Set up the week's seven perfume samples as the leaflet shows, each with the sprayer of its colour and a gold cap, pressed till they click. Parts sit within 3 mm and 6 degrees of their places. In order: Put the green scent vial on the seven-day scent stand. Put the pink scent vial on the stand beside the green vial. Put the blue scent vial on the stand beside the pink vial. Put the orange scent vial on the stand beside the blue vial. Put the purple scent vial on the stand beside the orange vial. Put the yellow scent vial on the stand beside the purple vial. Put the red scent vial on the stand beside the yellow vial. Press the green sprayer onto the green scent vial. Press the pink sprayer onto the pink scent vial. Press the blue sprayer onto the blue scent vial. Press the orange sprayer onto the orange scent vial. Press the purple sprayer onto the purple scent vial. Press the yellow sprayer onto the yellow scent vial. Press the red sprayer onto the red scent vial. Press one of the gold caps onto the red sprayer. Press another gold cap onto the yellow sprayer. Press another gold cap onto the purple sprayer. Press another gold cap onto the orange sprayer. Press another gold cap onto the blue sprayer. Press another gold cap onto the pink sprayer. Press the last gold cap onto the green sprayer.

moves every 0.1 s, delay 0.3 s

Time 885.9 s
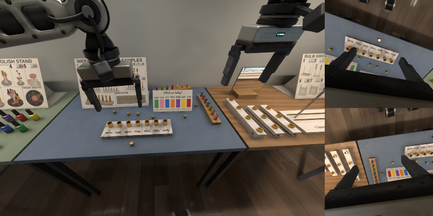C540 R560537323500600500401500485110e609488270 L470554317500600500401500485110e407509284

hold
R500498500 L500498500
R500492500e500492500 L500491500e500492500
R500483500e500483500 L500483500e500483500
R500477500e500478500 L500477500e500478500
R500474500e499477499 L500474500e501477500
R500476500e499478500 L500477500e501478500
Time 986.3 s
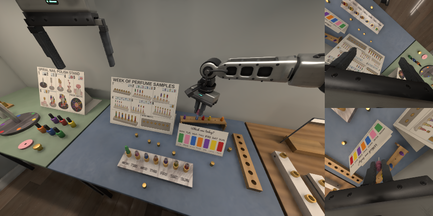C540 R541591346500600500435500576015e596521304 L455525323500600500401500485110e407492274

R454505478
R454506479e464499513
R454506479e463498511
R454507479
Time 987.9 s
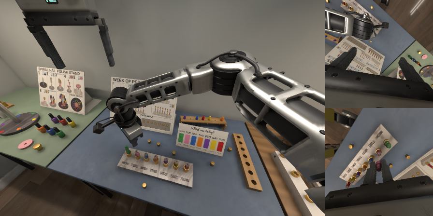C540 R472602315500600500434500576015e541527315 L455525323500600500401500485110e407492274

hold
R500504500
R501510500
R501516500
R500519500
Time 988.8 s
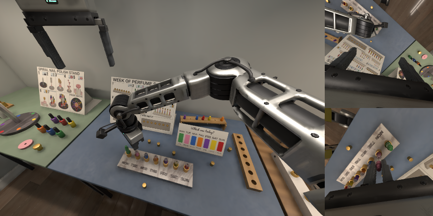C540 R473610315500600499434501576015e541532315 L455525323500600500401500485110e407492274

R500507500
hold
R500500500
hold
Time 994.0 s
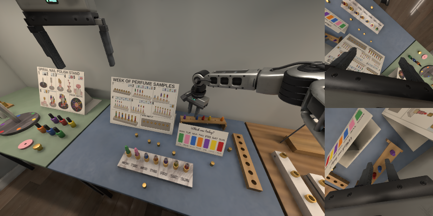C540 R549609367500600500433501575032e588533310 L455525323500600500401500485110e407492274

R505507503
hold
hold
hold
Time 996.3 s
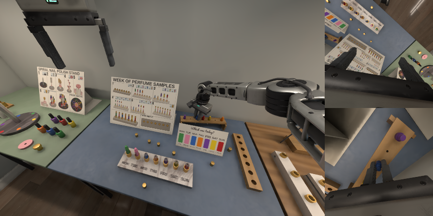C540 R556623371500600500434500575015e585541310 L455525323500600500401500485110e407492274

R499469499
R492469495
R485471490
R475473483
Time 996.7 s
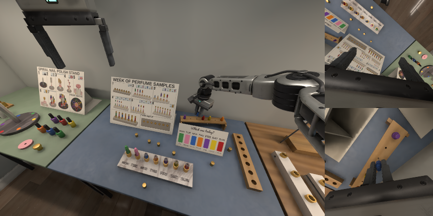C540 R556612371500600500434500575015e588534310 L455525323500600500401500485110e407492274

R467474478
R463475475
R463477473
R463481471e492485502
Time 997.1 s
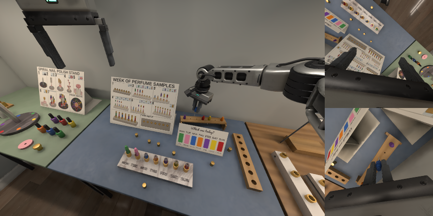C540 R546599364500600501434500575015e589527309 L455525323500600500401500485110e407492274

R462486470e489487503
R462493468e487491504
R462499467
R462504466
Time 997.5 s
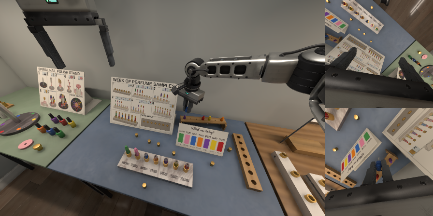C540 R529591352500600501434500575015e586521309 L455525323500600500401500485110e407492274

R462507466
R462510466
R463510467
R463510467
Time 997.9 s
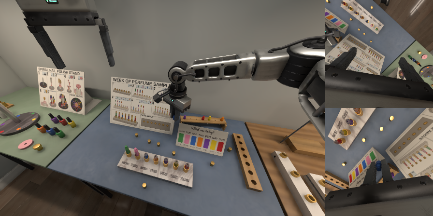C540 R512592337500600501434500575015e578520312 L455525323500600500401500485110e407492274

R463510467e466500505
R464509469
R467508471
R475509478
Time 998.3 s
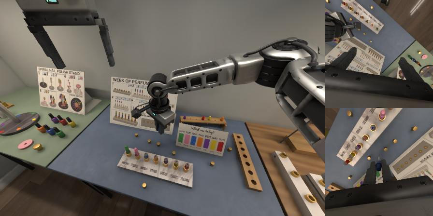C540 R496597322500600500434500575015e564521315 L455525323500600500401500485110e407492274

R484509486
R492507493
R498505498
R500503500
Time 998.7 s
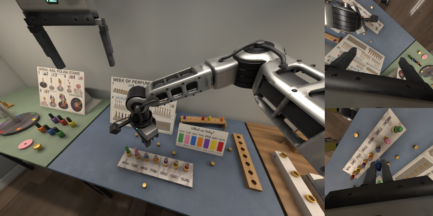C540 R484600312500600500434500575015e553523316 L455525323500600500401500485110e407492274

hold
hold
R500505500
R500510500
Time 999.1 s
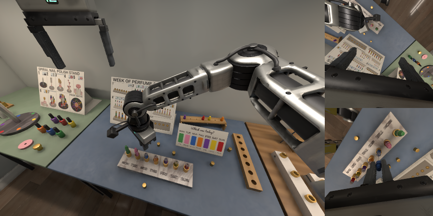C540 R484602312500600500434500575015e552523316 L455525323500600500401500485110e407492274

R500515500
R501519500
R500522500
R500521500
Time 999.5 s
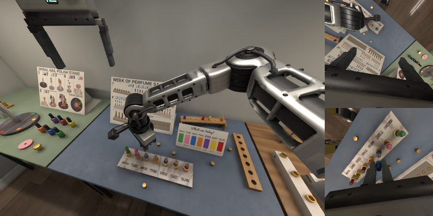C540 R484606312500600500434500575015e551526316 L455525323500600500401500485110e407492274

R500517500
R500512500
R500507500
R500502500
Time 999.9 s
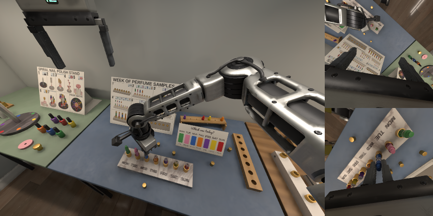C540 R484615312500600500434500575015e550531316 L455525323500600500401500485110e407492274

hold
hold
R500503500
R500506500
R500507500
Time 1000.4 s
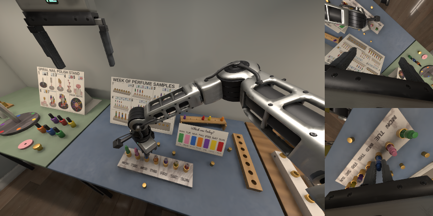C540 R484617312500600500434500575015e549532316 L455525323500600500401500485110e407492274

R501508500
R501508500
R501506500
R501500500
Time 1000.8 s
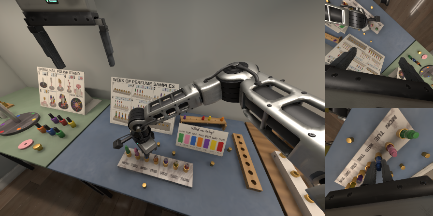C540 R483618312500600501434499575015e549533316 L455525323500600500401500485110e407492274

R501494500
R500493500
hold
R500499500
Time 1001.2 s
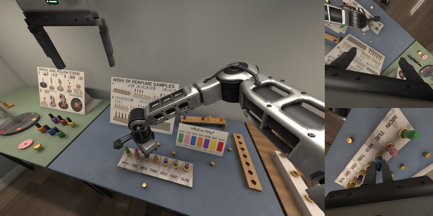C540 R484617312500600500434500575015e550532316 L455525323500600500401500485110e407492274

hold
R500500500
R500504500
R500508500
R500507500
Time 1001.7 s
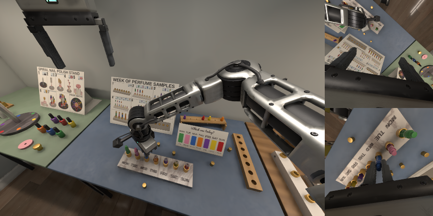C540 R484616312500600500434500575015e550532316 L455525323500600500401500485110e407492274

hold
hold
R500502500500500500517
hold
hold
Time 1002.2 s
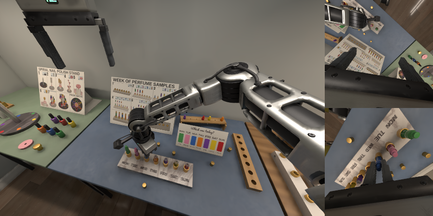C540 R484618312500600500434500575015e549533316 L455525323500600500401500485110e407492274

hold
R500493500
R500483500
R505474503500502500500
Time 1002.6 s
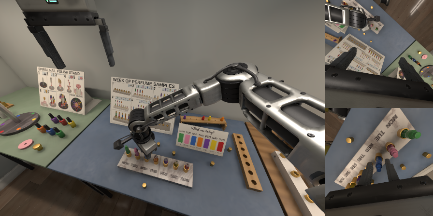C540 R484618312500600500434500575032e549533316 L455525323500600500401500485110e407492274

R515471508500506500500e519479500
R527475514500510500500e529480499
R539486520499515500500e538489498
R547494524499518500500e546493495
